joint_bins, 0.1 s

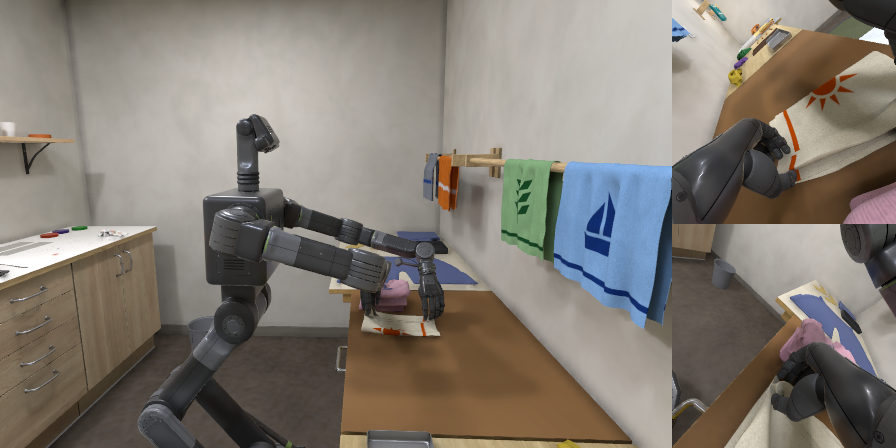R joints 76 3 -103 83 94 -35 -27, 352 188 842, -2 10 -99, -15 98 10, 23, tips 15 28 124, 21 66 125, 4 66 125, -13 67 122, -27 68 109. L joints 67 31 -76 52 113 -67 -81, 559 177 828, 0 -6 -100, -3 100 -6, 25, tips 15 -27 124, 21 -67 125, 4 -67 125, -12 -67 122, -28 -70 110. Torso joints 320. Base. Camera 324 -1166 1390, -6 98 -18, 100 5 -1

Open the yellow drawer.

129 130 128 131 126 129 132 70 128 127 128 128 129 128 128 129 128 128 129 128 128 128 128 129 128 127 127 126 127 128 80 128 128 128 128 127 128 128 128 128 128 128 128 128 127 128 128 128 128 128
